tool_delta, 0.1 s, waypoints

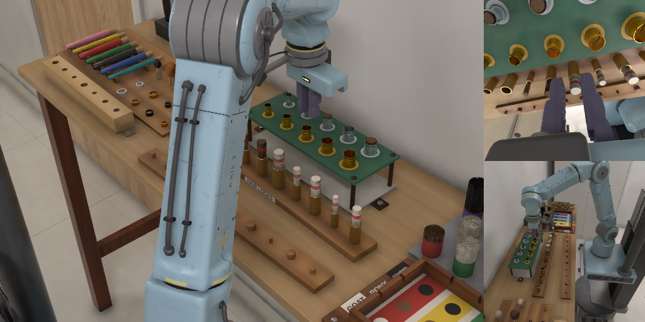R 78 615 971, 1 100 0, 62 -1 -78, 15. Base. Camera 765, -3 60 80, 100 5 0

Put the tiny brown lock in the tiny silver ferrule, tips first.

R475467510501500499500 B500500500
